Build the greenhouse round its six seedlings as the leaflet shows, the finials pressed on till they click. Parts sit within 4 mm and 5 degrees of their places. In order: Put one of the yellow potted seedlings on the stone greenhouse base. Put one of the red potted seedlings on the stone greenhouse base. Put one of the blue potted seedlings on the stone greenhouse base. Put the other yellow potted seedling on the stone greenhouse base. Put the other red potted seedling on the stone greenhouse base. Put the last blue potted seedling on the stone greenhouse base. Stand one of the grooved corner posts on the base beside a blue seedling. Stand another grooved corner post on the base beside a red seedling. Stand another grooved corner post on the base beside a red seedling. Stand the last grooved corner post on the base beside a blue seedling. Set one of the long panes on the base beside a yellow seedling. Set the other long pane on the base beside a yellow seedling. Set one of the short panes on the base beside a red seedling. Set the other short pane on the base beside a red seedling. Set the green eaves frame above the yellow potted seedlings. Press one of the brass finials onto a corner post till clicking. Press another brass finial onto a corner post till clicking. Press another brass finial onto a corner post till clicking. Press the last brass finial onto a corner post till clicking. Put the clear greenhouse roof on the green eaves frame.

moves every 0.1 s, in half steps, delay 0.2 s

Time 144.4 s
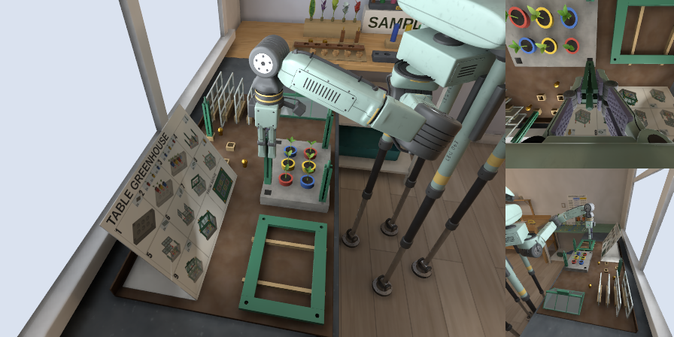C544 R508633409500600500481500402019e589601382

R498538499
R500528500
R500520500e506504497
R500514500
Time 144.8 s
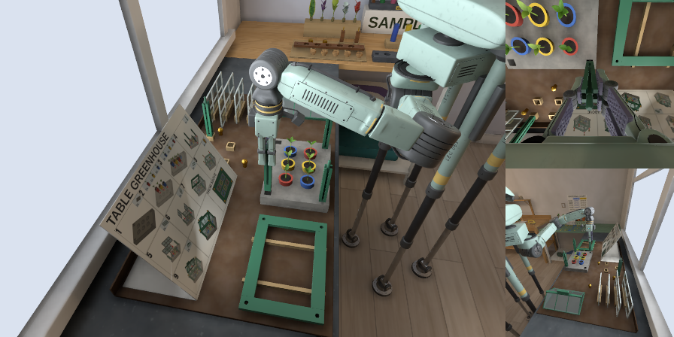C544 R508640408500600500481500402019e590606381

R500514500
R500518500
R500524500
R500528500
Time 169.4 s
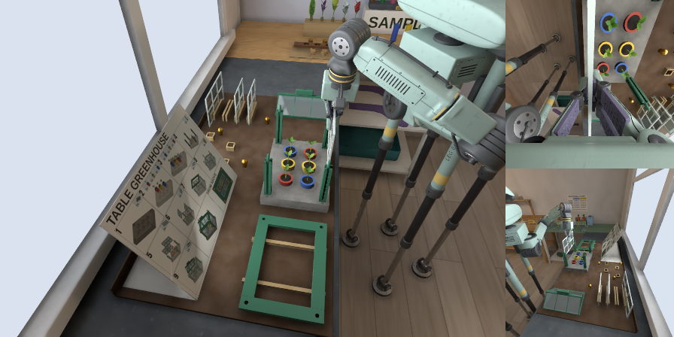C544 R553629433503598517402500519003e621605377

R501570498e516524495
R500558500e508528493
R500544500e505520496
R500528500
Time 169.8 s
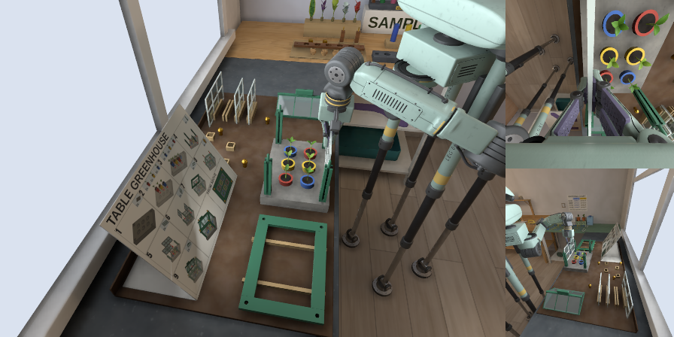C544 R553646432503598517402500519003e626609376

R500518500
hold
hold
R500502500500500500514
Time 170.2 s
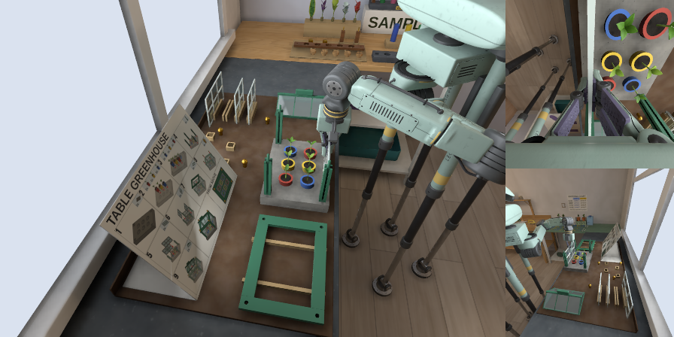C544 R553653432503598517402500519003e626613375

hold
hold
hold
hold
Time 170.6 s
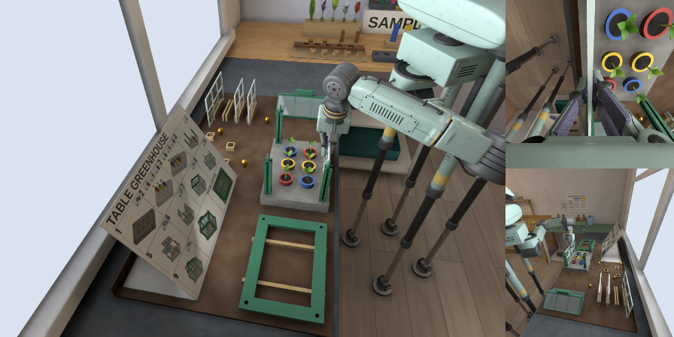C544 R553654432503598517402500519006e626613375

hold
R500498500
R500488500
R500476500
R500454500
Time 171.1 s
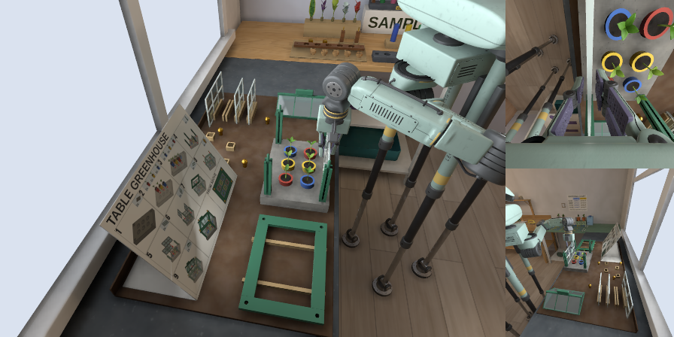C544 R553654432503598517402500519020e626613375

R500434500e495464509
R497412501e488450514
R489404503e478446515
R470420509e460450515
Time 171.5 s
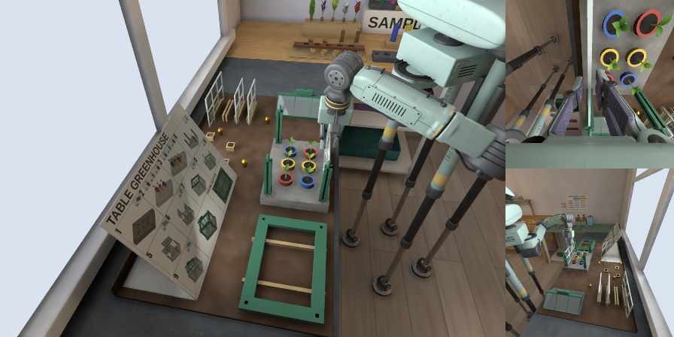C544 R553645432503598517402500519020e626609376

R449446515e442456514
R425476530e419462515
R411498543e406468518
R407512554e391490516
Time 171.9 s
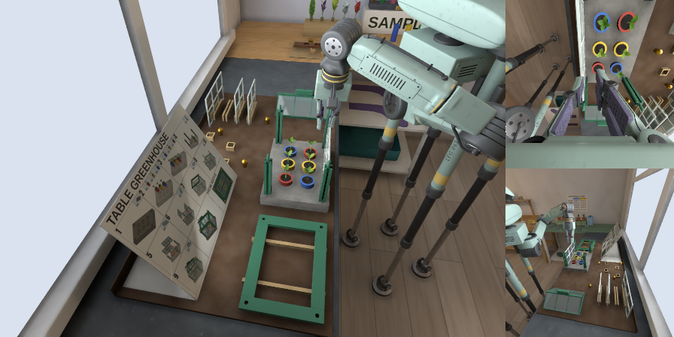C544 R547628434503598517402500519020e618598379

R404514564e379508519
R408516569e387504528
R413514573e396496537
R414514579e390514540
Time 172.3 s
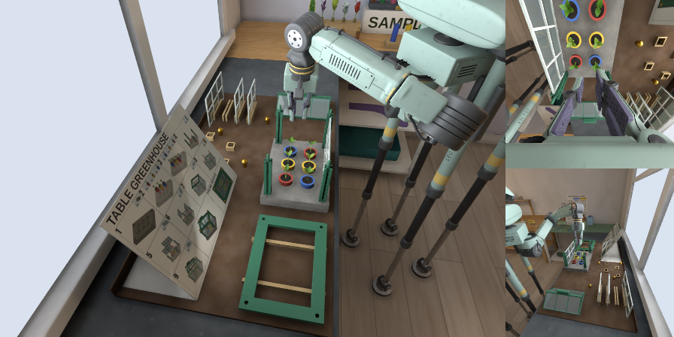C544 R531628443504598517402501519020e595595383

R417516578
R421516580
R421514583
R422514585e419496570
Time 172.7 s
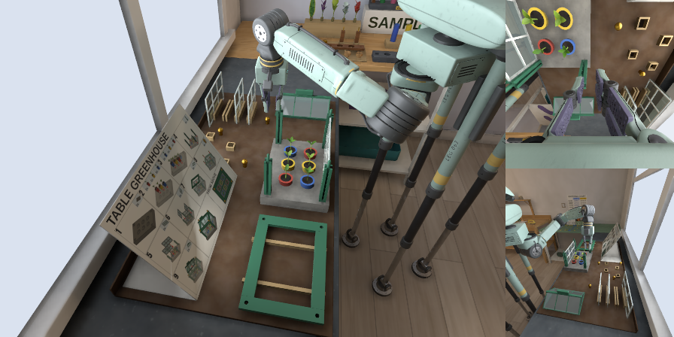C544 R513631459504598517402501519020e572597392

R424516586e426496574
R425514589e428500579
R428514588e432506584
R428516588e440508586
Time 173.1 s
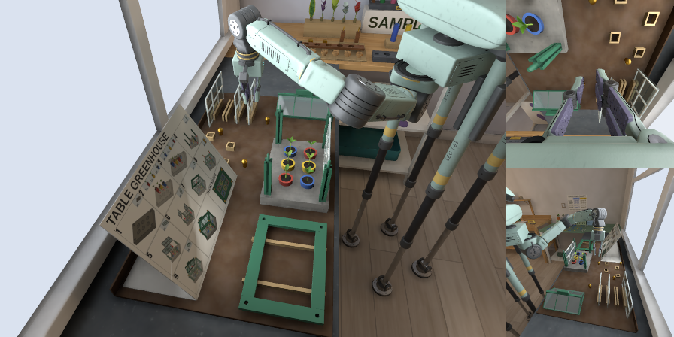C544 R494634479504598517402501519020e555596407

R429516589e441512593
R430514592e446514600
R430516592e453514609
R430516592
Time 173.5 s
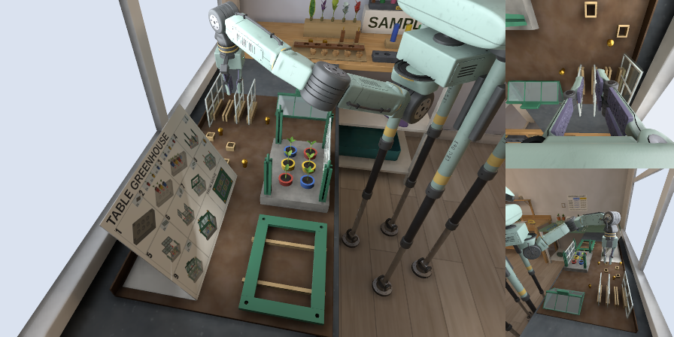C544 R479637497504598517402501519020e541598427

R435516587
R441516580
R451514566
R465510545
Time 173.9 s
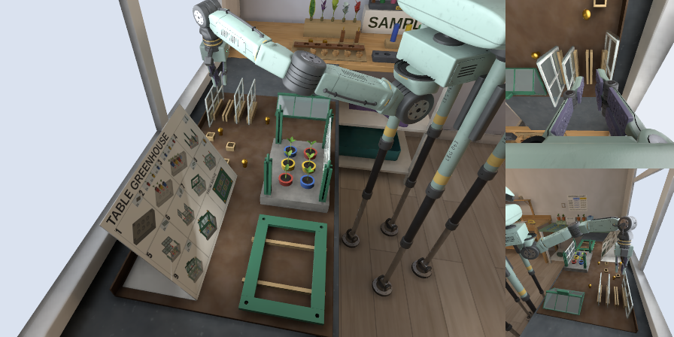C544 R467639514504598517402501519020e532602452

R478506529
hold
R496502503
hold
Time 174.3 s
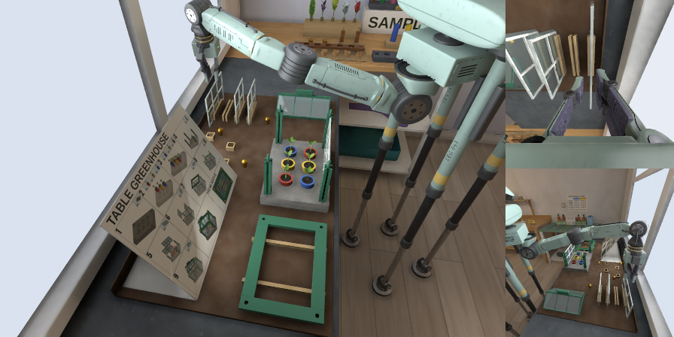C544 R458641527504598517402501519020e530605472

hold
R502508505500500500504
R502516513
R504532518
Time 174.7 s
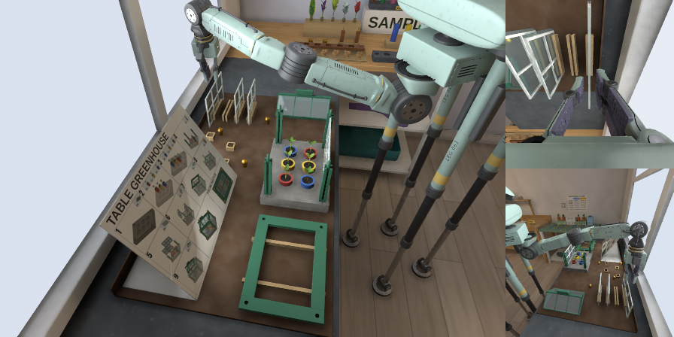C544 R458642527503599517402500519020e530605472

R504546522e497516489
R503558515e494518481
R502560505e494520478
R500558500
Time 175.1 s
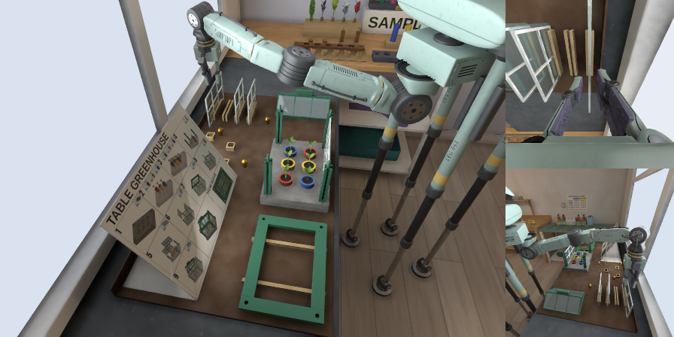C544 R458646530503599517402500519024e530608471

R500548500
R502534501
R500522500
hold
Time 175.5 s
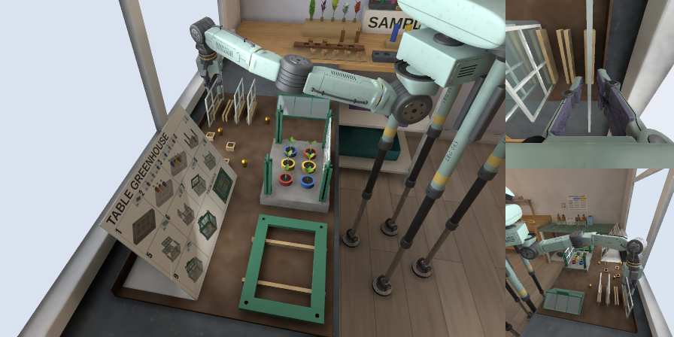C544 R459660531503599517402500519024e528612467

R498504499
hold
hold
R502500501500500500476
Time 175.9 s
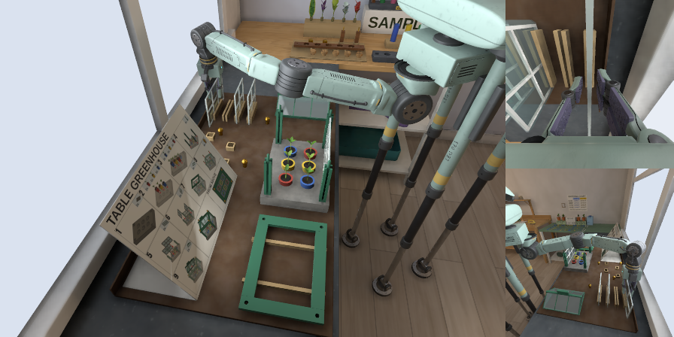C544 R458663531503598517402500519024e528614466

hold
R500500500
hold
hold
hold
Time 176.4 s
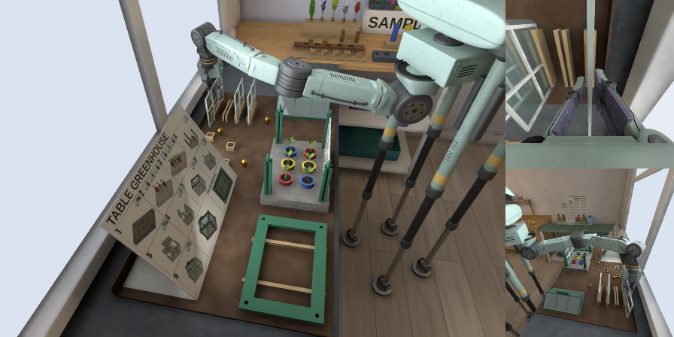C544 R459663532503598517402500519011e528614466

hold
hold
hold
R500494500
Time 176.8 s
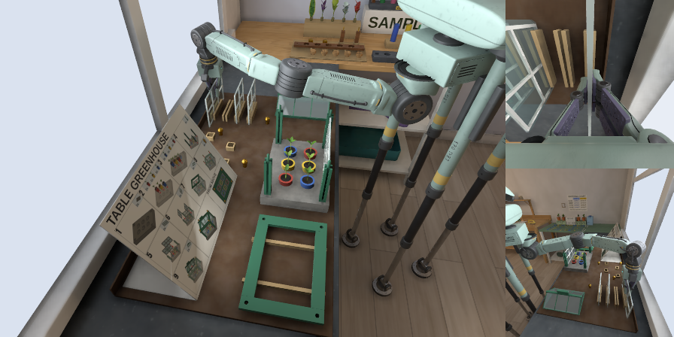C544 R459663532503598517402500519003e528614466

R500484500
R500470500
R500458500
R500444500
R500434500
